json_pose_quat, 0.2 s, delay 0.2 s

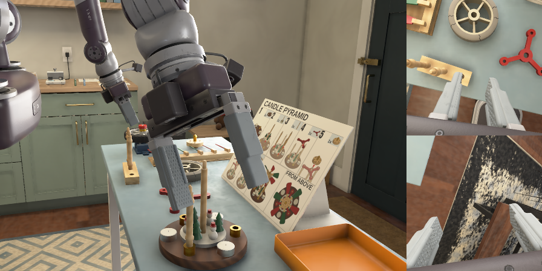R 322 -438 304, 15 -47 -87, 49 -73 48, 94. L 397 333 211, 40 0 -92, 2 -100 1, 34. Base. Camera 163 -777 459, 38 89 -26, 92 -39 2
{"right": {"position": [0.322, -0.438, 0.304], "rotation": [0.255, 0.930, 0.263, 0.009], "gripper": 0.094}, "left": {"position": [0.397, 0.333, 0.211], "rotation": [0.001, 0.979, 0.010, 0.204], "gripper": 0.034}, "base": [0.000, 0.000, 0.000]}

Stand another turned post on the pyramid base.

{"left": {"position": [0.396, 0.401, 0.187], "rotation": [-0.017, 0.973, 0.079, 0.217]}}
